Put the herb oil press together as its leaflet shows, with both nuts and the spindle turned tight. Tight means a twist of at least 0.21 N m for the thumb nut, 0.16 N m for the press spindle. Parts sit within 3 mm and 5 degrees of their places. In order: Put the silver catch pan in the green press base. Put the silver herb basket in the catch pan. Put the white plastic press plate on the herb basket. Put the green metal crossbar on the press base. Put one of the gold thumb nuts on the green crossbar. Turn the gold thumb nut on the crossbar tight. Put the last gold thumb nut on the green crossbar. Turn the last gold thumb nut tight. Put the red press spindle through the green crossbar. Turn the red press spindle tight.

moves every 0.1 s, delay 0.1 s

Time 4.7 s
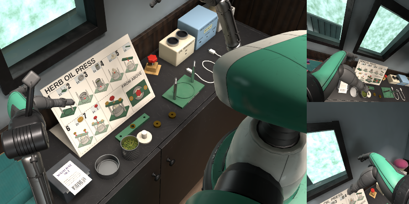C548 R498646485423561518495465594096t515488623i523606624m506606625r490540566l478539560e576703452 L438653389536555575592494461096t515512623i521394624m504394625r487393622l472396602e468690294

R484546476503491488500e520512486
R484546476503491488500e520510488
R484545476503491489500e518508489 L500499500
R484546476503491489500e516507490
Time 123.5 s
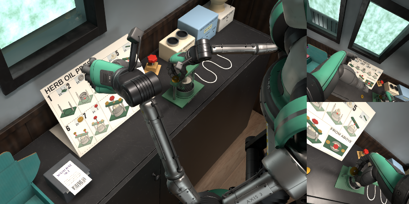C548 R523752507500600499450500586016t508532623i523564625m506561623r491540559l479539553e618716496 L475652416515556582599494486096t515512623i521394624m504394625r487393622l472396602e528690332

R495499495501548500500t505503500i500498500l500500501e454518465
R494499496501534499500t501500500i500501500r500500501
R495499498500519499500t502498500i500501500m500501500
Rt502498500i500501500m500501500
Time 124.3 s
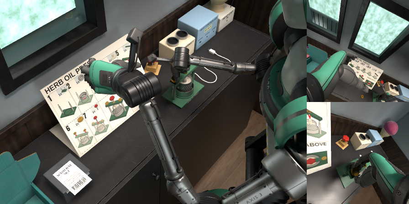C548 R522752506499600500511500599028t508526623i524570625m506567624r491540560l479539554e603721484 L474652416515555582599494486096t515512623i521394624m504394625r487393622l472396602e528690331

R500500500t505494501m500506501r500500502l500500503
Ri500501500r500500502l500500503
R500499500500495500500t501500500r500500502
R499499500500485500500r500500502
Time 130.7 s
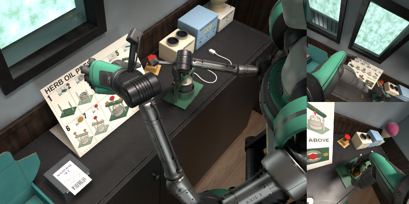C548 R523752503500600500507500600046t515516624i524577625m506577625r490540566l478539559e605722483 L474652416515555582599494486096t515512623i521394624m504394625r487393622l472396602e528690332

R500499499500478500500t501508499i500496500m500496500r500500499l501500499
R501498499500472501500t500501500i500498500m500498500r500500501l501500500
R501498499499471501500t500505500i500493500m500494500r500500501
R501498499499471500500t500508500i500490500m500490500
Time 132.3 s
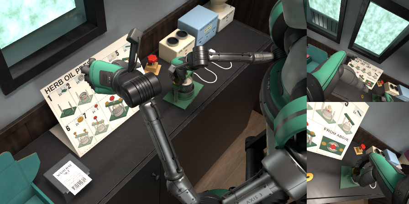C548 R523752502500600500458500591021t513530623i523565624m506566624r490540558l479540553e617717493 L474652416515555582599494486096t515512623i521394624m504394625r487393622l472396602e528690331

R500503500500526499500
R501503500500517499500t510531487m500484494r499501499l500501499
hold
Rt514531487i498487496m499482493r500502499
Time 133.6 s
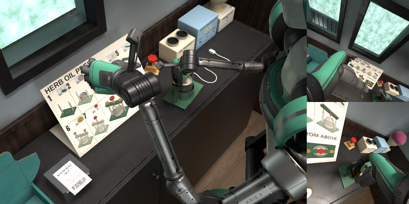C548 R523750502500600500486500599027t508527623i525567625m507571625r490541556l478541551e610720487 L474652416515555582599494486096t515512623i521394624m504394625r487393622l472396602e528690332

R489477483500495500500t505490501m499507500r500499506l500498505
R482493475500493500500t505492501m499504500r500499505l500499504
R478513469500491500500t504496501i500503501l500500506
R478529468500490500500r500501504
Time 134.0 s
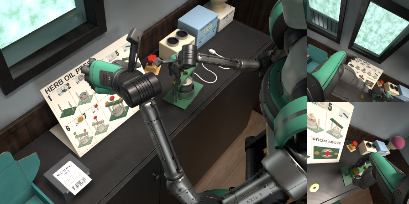C548 R518745494500600500479500598045t513517624i524576625m507578625r490540561l478540555e603721486 L474652416515555582599494486096t515512623i521394624m504394625r487393622l472396602e528690332

R480536469500490500500
R480538470500491500500t501500500r500501503
R481538471500491501500r500500502l501499501
R482535473500491501500
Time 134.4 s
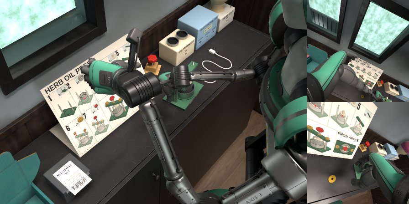C548 R509759482501600500466500594047t514516625i524577626m506578625r490541565l478540559e599722480 L474652416515556582599494486096t515512623i521394624m504394625r487393622l472396602e528690332

R484530477499492501500e490501493
R489521483499495501500e491500495
R494513490500497500500
R497507495
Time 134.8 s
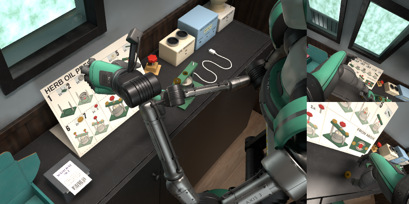C548 R504770473500600500457500590046t515516625i524577626m506577625r490541566l479539560e596722478 L474653416515555582599494486096t515512623i521394624m504394625r487393622l472396602e528690332

R498504498
R499501499
hold
hold
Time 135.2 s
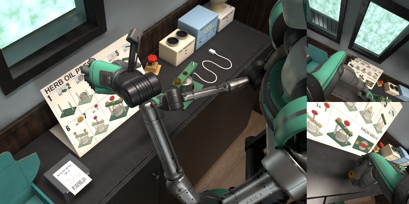C548 R503772472500600500456500590046t515516625i524577626m506578625r490541566l479539560e595722477 L474652416515555582599494486096t515512623i521394624m504394625r487393622l472396602e528690332

R501508500
R501517500499499501500
R501523500
R500522500t500503500i500496500m500498501
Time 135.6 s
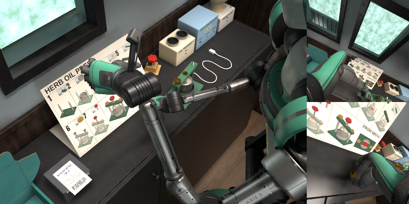C548 R503778472500600499455500589046t515516625i524577626m506578625r490541566l479539560e596722477 L474652416515555582599494486096t515512623i521394624m504394625r487393622l472396602e528690332

R500517499t500509500i500491500m500492501e496499501
R500512500t500512500i500487500m500488500e496498505
R500507501t500510500i500494500m500492500e497499504
Rt500504500i500495500m500494500
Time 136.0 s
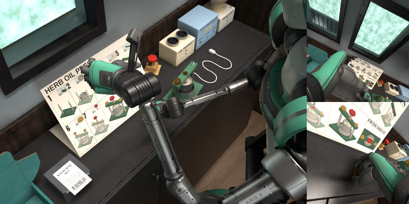C548 R503783472500600499455500589026t515526625i524566626m506567626r490541566l479539560e595722478 L474652416515555582599494486096t515512623i521394624m504394625r487393622l472396602e528690332

R500501500500500500500t500502499i500497499m500498499
Rt501507498i499494499m500495498r500500498l500501498
Rt501514496i499493498m500494497r500500497l500500497
hold
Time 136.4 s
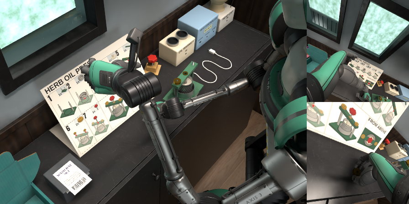C548 R503784472500600499455500589023t515527624i524564625m507566625r491541564l479539558e595722478 L474652416515555582599494486096t515512623i521394624m504394625r487393622l472396602e528690332

Rt501510497i499496498m499496498r500500497l501500497
Ri499496499r499500497
R500498500l501501498
R501490500500499500500m500495499r500500497l500500498
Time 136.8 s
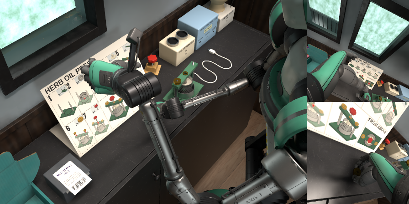C548 R503784472500600499455500589023t515528624i524564625m506566625r490540561l479539555e595722478 L474652416515555582599494486096t515512623i521394624m504394625r487393622l472396602e528690332

R503481502500496500500
R507479505500491500500t500509498r500501497l500500498
R511481507500486500500l500501498
R514483508500483500500t500511497i499494498m500494497
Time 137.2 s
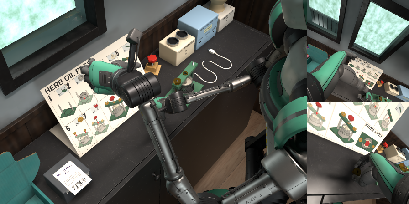C548 R505776474500600500445500584023t515528624i524564626m506566625r490541558l479540552e600721483 L474652416515555582599494486096t515512623i521394624m504394625r487393622l472396602e528690332

R515483508500481500500t501513497i499493498m500493497r500501499l500501499
R514483508500480500500t501514497l500501499
R514482508500480500500r500501499e520485534
R514482509500481500500t501514496r499501499l500501499e519482535
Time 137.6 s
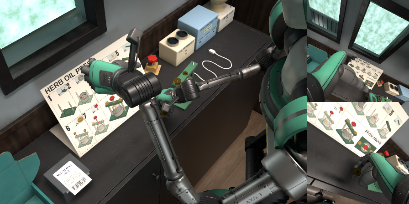C548 R511769477500600500424500565022t515528624i524564625m506566625r490542557l478541551e609717495 L474652416515555582599494486096t515512623i521394624m504394625r487393622l472396602e528690332

R515483509500481500500e519479534
R515482508500481500500
R515482508500481500500
R515482508500481500500
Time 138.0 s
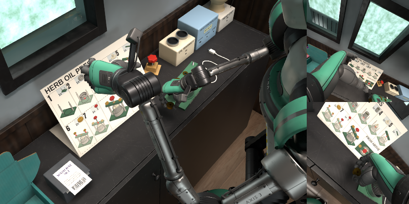C548 R518762480500600500409500542022t515528624i524564625m506566625r490543556l478542551e616708509 L474652416515555582599494486096t515512623i521394624m504394625r487393622l472396602e528690332

R514482509499481500500
R514482509499481500500
R514482509500480500500
R515482508500480500500
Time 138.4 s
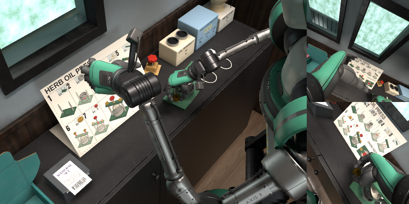C548 R524755483500600500401500516022t515528624i524564625m506566625r490543556l478542551e621692522 L474652416515555582599494486096t515512623i521394624m504394625r487393622l472396602e528690332

R515482509500481500500
R514482509500481500500e495434530
R513482509500481501500e484424526
R512483508500482501500e468411521
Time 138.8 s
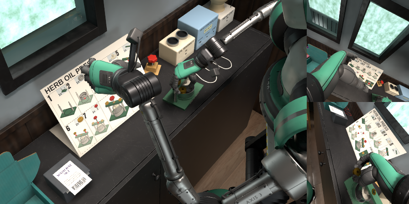C548 R530748487499600500401499488022t515528624i524564625m506566625r490543556l478542551e619666534 L474652416515555582599494486096t515512623i521394624m504394625r487393622l472396602e528690332

R511485505500482500500e463413510
R511487510500482499500e468426499
R511489513500482499500e478443493
R510492517500481500500
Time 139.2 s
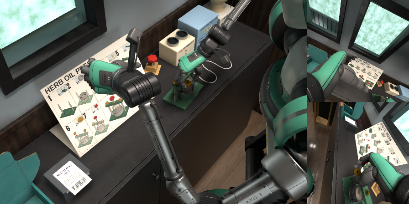C548 R534743490500600500407500463022t515528624i524564625m506566625r490543556l478542551e607636535 L474653416515555582599493486096t515512623i521394624m504394625r487393622l472396602e528690332

R509495519500481500500
R507499521500481500500
R505501522500480500500t500513496
R503503523500480500500
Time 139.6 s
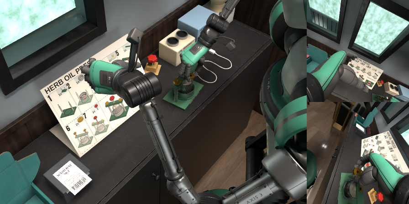C548 R537742498499600500420499439022t515528624i524564625m506566625r490543556l478542551e600625531 L474652416515555582599494486096t515512623i521394624m504394625r487393622l472396602e529690331

R503503523500480500500
R504503523500481500500
R505503523501481500500
R504503524501481500500
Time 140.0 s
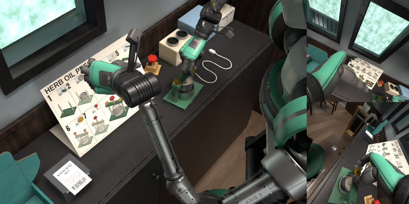C548 R539743508499600500440499420022t514528624i524564625m506566625r490543556l478542551e593623530 L474652416515555582599494486096t515512623i521394624m504394625r487393622l472396602e529690331

R504503523500481499500
R504503524500481499500
R504503523500481500500
R504504523500480500500
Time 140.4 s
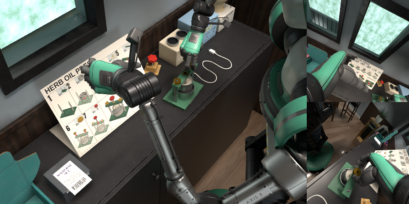C548 R540745518500600499464499407022t514528624i524564625m506566625r490543556l478542551e588626530 L474652416515555582599494486096t515512623i521394624m504394625r487393622l472396602e529690331

R505504523500480500500
R504503523501482500500
R503503521501484500500
R502502515500487500500
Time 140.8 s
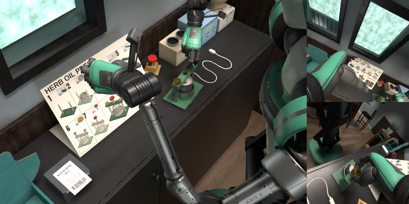C548 R542746527500600500490500401022t514528624i524564625m506566625r490543556l478542551e583631530 L474652416515555582599494486096t515512623i521394624m504394625r487393622l472396602e529690331

R502501509500491500500
R501500505
R500500503501498500500
hold
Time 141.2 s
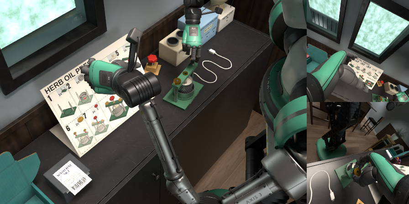C548 R542747530500600500498500400022t514528624i524564625m506566625r490543556l478542551e582633530 L474652416515555582599494486096t515512623i521394624m504394625r487393622l472396602e529690331

hold
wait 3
R502504499499500499500
R503508498499500498500
R502510499
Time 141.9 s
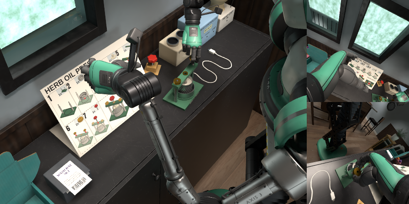C548 R543749530501600499499499400022t514528624i524564625m506566625r490543556l478542551e581634530 L474652416515555582599494486096t515512623i521394624m504394625r487393622l472396602e529690331

R500508500
R500507500
R500505500
R500503500
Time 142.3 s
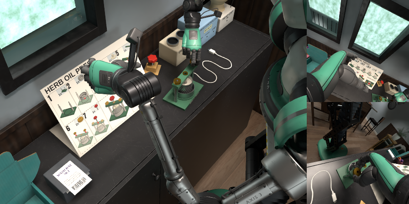C548 R543752530502600499499499400022t514528624i524564625m506566625r490543556l478542551e580637530 L474652416515555582599494486096t515512623i521394624m504394625r487393622l472396602e529690331

R500502500t501511497i499494498m500494498
Rt501508499i499495499m500495499
hold
Rt501510497i499495498
Rt501513497i499494498m500494498
Rt501514496i499493498m500493497
Rt501509498i499495499m500495498
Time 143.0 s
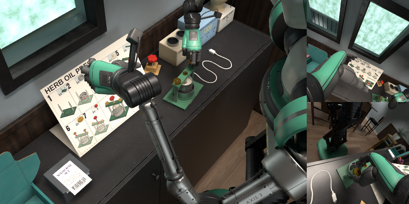C548 R543752530502600499499499400023t514528624i524564625m506566625r490543556l478542551e579637530 L474652416515555582599494486096t515512623i521394624m504394625r487393622l472396602e529690331

Rt501511497i499494498m500494498
R501500500501503501500t501513497m500493498
R501500500501507502500i499493498
R500500500500514502500t501509498i499496499m500495498
R500500500500522501500
R500500500500537500500
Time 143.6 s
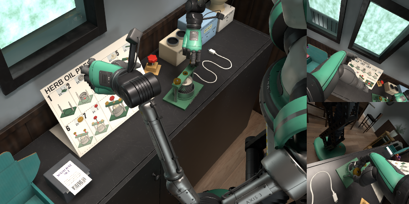C548 R543752529500600500485500401023t514528624i524564625m507567625r490543556l478542551e585636531 L474652416515555582599494486096t515512623i521394624m504394625r487393622l472396602e529690331

R499501499500550500500
R499501499499557500500e540490505
R499500500499555500500t502511497i499494498m499493498
R500501500500541500500t502513497i499493498
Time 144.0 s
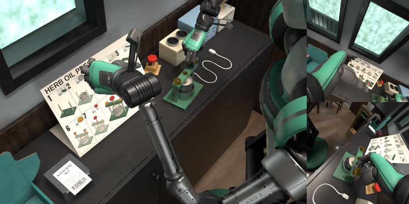C548 R543752529500600500425500434023t514528624i523564625m507567625r490543556l478542551e600632534 L474652416515555582599494486096t515512623i521394624m504394625r487393622l472396602e528690332

R499501500500526500500m500492498
R500501501500517500500t502511498i499494499m500493498
R500501501500515500500t502512497
R500501501501515500500t502513496i499494498
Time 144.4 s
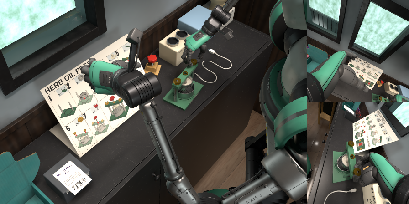C548 R543752529500600499406500467023t514528624i524564625m506567625r490543556l478542551e609633534 L474652416515555582599494486096t515512623i521394624m504394625r487393622l472396602e528690332

R500501501501516500500t501511497
R500501501500516500500t501509498i499495498m500494498
R501501501500515500500t501510498
R501501501500514500500t502513496i499493498m500492497
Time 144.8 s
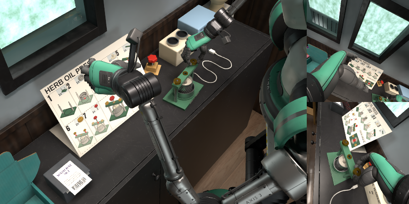C548 R542752529500600499401500489023t514528624i524564625m506567625r490543556l478542551e619639534 L474652416515555582599494486096t515512623i521394624m504394625r487393622l472396602e528690332

R500501500500513499500t502513497
R500501501500514499500
R500501501500514500500
R500500501501514500500
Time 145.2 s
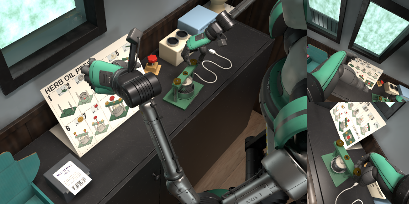C548 R542752529500600499400500509022t514528624i524564625m507567625r490543556l478542551e625644534 L474652416515555582599494486096t515512623i521394624m504394625r487393622l472396602e528690332

R500500501501514500500
R500501501500514500500
R500500501500525500500e495505501
R500500501500542500500t503512497i499494499m499493498
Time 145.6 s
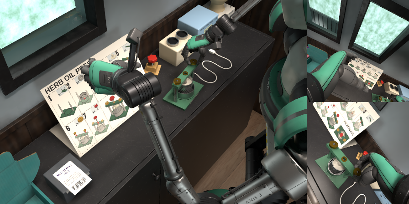C548 R542752529500600499404500529022t514528624i524564625m507567625r490543556l478542551e626646534 L474652416515555582599494486096t515512623i521394624m504394625r487393622l472396602e528690332

R499500501500554500500
R499500501500558500500t502511497
R500500501500558500500t501510497i499494498
R500500502500558499500t501509498i499495498m500494498
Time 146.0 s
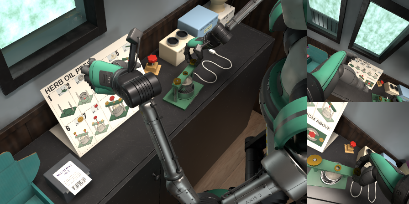C548 R542752529499600499449500586022t515528624i524564626m506567625r490543556l478542551e617655536 L474652416515555582599494486096t515512623i521394624m504394625r487393622l472396602e528690332

R500500501500558499500t501508498
R501500501500559499500
R501500500500550499500t500504499i500498500m500497499
R501500500500537499500t500501500i500500501m499500500
